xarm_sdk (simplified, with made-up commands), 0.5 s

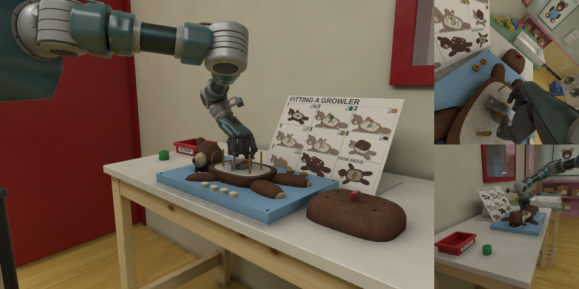R 488 -362 56, -1 -1 -100, -30 -95 1, 16, tips 17 25 106, 17 68 107, 6 44 74, -10 40 66, -21 39 59. Base. Camera -402 -799 308, 84 50 -20, 50 -86 -2
arm.set_servo_cartesian([488.1, -361.5, 56.0, 179.4, 0.6, -17.3])
arm.set_gripper_position(139)
arm.move_thumb(17.4, 25.4, 106.0)
arm.move_index(17.5, 68.4, 107.1)
arm.move_middle(6.3, 43.7, 73.7)
arm.move_ring(-9.9, 40.1, 65.7)
arm.move_little(-21.1, 39.5, 59.3)
base.move(0.0, 0.0, 0.0)

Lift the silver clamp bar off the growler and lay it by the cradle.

arm.set_servo_cartesian([487.8, -361.8, 43.3, 179.4, 0.5, -17.3])
arm.set_gripper_position(43)
arm.move_thumb(17.3, 33.8, 103.4)
arm.move_index(18.4, 59.4, 104.4)
arm.move_middle(6.3, 43.7, 70.8)
arm.move_ring(-9.8, 40.2, 62.6)
arm.move_little(-20.8, 39.0, 56.7)
base.move(0.1, 0.0, 0.0)
